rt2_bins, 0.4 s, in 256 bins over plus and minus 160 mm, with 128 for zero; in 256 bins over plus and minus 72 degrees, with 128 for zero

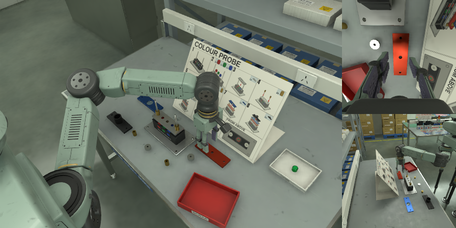R 695 -18 68, 0 0 -100, 100 -2 0, 46. Base. Camera 267 -413 820, 41 56 -72, 73 -67 -11

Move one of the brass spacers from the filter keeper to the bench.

0 116 166 185 128 128 128 199 128 128 128
